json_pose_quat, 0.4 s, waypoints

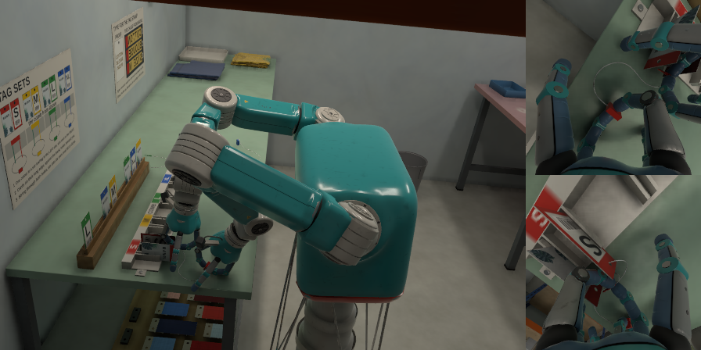R 422 37 28, 13 -5 -99, -99 0 -13, 0, tips 0 -6 111, 75 0 122, 0 6 111, -75 0 122. L 347 85 10, 53 -10 -84, 83 -16 54, 3, tips 0 9 111, 76 0 122, 0 -7 110, -75 0 122. Base. Camera 224 1045 788, 0 -89 -46, -100 -4 8
{"right": {"position": [0.422, 0.037, 0.028], "rotation": [0.029, -0.706, 0.705, -0.063], "gripper": 0.000, "thumb": [0.000, -0.006, 0.111], "index": [0.075, 0.000, 0.122], "middle": [0.000, 0.006, 0.111], "ring": [-0.075, 0.000, 0.122]}, "left": {"position": [0.347, 0.085, 0.010], "rotation": [0.216, 0.739, 0.612, 0.181], "gripper": 0.003, "thumb": [0.000, 0.009, 0.111], "index": [0.076, 0.000, 0.122], "middle": [0.000, -0.007, 0.110], "ring": [-0.075, 0.000, 0.122]}, "base": [0.000, 0.000, 0.000]}

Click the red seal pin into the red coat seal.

{"right": {"position": [0.423, 0.037, 0.028], "thumb": [0.000, 0.000, 0.107], "middle": [0.000, -0.002, 0.105], "ring": [-0.075, 0.000, 0.121]}, "left": {"position": [0.348, 0.085, 0.008], "rotation": [0.217, 0.738, 0.612, 0.182], "gripper": 0.016, "thumb": [0.000, 0.014, 0.111], "index": [0.085, 0.000, 0.117], "middle": [0.000, -0.016, 0.111], "ring": [-0.085, 0.000, 0.117]}}
